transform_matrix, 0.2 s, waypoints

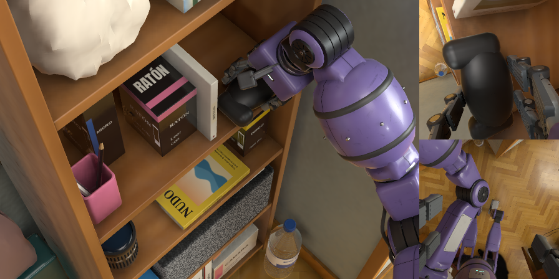R 420 32 594, 0 0 -100, 0 -100 0, 128. L 678 338 316, 29 30 -91, 65 64 41, 64. Camera 30 404 1267, 49 1 -87, 3 -100 0
right matrix: 1.000 0.000 0.002 0.420 0.000 -1.000 0.001 0.032 0.002 -0.001 -1.000 0.594; gripper: 0.128
left matrix: -0.707 0.646 0.289 0.678 0.707 0.641 0.298 0.338 0.007 0.415 -0.910 0.316; gripper: 0.064

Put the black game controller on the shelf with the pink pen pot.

right matrix: 1.000 0.001 0.001 0.420 0.001 -1.000 0.001 0.033 0.001 -0.001 -1.000 0.594
left matrix: -0.706 0.679 0.200 0.709 0.708 0.676 0.206 0.365 0.005 0.287 -0.958 0.305; gripper: 0.059
